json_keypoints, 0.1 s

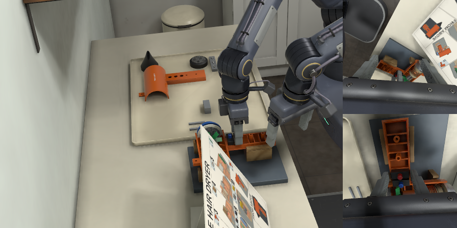R 437 102 850, 0 -1 -100, 0 100 -1, 46. L 344 278 977, 9 -18 -98, 88 47 0, 90. Base. Camera 617 1322 1810, -1 -81 -58, -99 7 -9
{"right": {"points": [437.0, 102.6, 969.9, 436.7, 69.0, 850.0, 436.6, 134.9, 849.7]}, "left": {"points": [333.0, 299.8, 1094.4, 392.6, 303.9, 976.8, 296.1, 251.9, 977.2]}, "base": [0.0, 0.0, 0.000]}

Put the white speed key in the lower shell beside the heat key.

{"right": {"points": [434.7, 96.7, 993.1, 434.6, 63.5, 873.2, 434.6, 129.3, 873.0]}, "left": {"points": [332.8, 299.5, 1094.6, 392.4, 303.7, 977.0, 295.9, 251.7, 977.3]}}
